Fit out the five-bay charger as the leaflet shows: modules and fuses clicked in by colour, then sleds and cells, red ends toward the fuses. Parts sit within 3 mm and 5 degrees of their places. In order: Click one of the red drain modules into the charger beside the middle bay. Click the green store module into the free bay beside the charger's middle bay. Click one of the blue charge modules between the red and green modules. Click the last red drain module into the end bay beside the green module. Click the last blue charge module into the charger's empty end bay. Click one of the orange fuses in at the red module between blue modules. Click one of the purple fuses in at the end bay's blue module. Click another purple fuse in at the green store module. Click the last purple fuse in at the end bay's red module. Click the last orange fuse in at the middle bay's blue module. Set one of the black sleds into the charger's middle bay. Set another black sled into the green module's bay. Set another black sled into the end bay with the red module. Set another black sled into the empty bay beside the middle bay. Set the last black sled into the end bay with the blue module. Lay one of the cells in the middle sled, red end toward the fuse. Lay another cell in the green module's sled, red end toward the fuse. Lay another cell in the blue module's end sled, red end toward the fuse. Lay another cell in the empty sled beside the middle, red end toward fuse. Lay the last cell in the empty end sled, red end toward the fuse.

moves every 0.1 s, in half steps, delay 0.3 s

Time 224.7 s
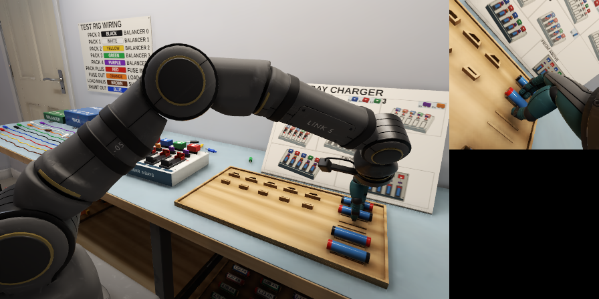C519 R572571366500600500552500585025t512520604i518558605m504558605e486506333

Ri500502500m500496500
Rm500495500
Rt500502500i500499500m500500499
Rt501508498i500495499m500498499
Rt501514496i500491498m500497498
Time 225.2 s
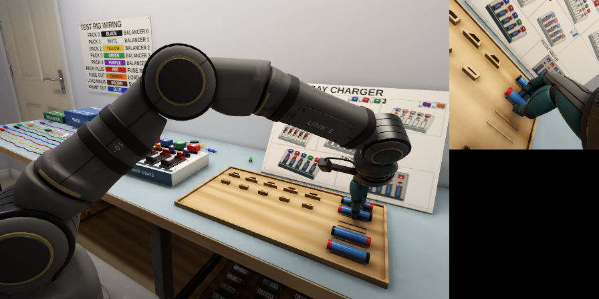C519 R572571366500600500552500585018t513523604i518555605m503553605e486506333

Rt501514496i500491498m500495499
Rm500495498
R500488500
R500466500i499492497m500494498
R487438506503506501500
